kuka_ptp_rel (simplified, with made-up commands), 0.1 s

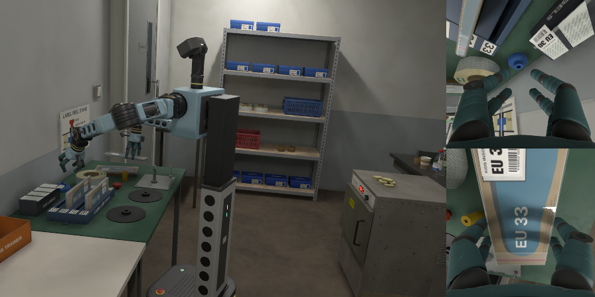R joints 40 20 -51 93 -131 94 -58, 465 -51 923, 1 18 -98, 33 -93 -16, 100, tips 19 -58 131, 19 58 131, -19 58 131, -19 -59 132. L joints 88 93 -112 110 80 -33 -103, 477 409 971, 54 -18 -83, 50 86 14, 30, tips 18 23 131, 19 -23 131, -19 -23 131, -19 23 131. Torso joints 799. Base. Camera -783 1649 1533, 36 -90 -25, -92 -39 8

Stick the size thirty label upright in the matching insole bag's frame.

R: PTP_REL {A1 -5.79, A2 4.49, A3 5.88, A4 5.91, A5 4.58, A6 -2.51, A7 1.46}
R: GRIP(85.7)
L: PTP_REL {A1 -0.47, A2 0.73, A3 -0.39, A4 -0.50, A5 1.21, A6 1.94, A7 -8.52}
L: GRIP(30.1)
